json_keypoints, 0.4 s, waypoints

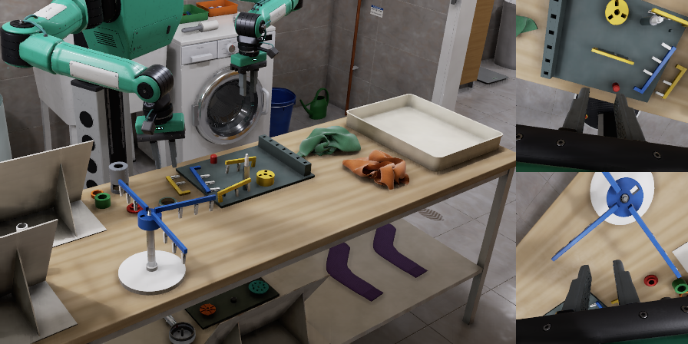R 610 -561 288, 6 9 -99, -83 -55 -10, 28. L 525 -27 287, 1 1 -100, -31 -95 -1, 31. Base. Camera 1459 -1650 1017, -42 77 -48, 87 50 4
{"right": {"points": [602.8, -572.7, 407.5, 629.6, -548.1, 290.7, 590.1, -574.6, 285.8]}, "left": {"points": [524.2, -27.5, 406.6, 517.0, -51.2, 286.4, 532.7, -2.3, 286.8]}, "base": [0.0, 0.0, 0.000]}

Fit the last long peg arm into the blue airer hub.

{"right": {"points": [590.8, -542.0, 431.5, 608.6, -500.4, 317.9, 593.3, -544.8, 309.2]}, "left": {"points": [474.4, -94.3, 331.6, 463.9, -117.0, 211.5, 487.1, -71.2, 211.8]}, "base": [-0.1, -0.1, 0.000]}
